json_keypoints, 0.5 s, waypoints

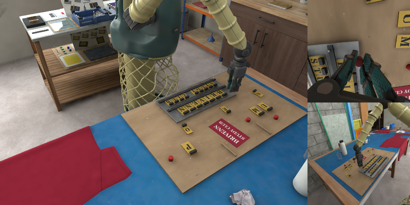R 700 -131 83, 0 0 -100, 78 -62 0, 18. Base. Camera 1056 -1213 845, -50 58 -64, 76 65 0
{"arm": {"points": [699.8, -130.5, 203.1, 685.5, -118.8, 83.0, 715.0, -142.5, 83.1]}, "base": [0.0, 0.0, 0.000]}

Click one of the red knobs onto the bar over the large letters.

{"arm": {"points": [637.6, -69.6, 198.4, 627.6, -66.1, 78.5, 646.7, -72.0, 78.4]}}
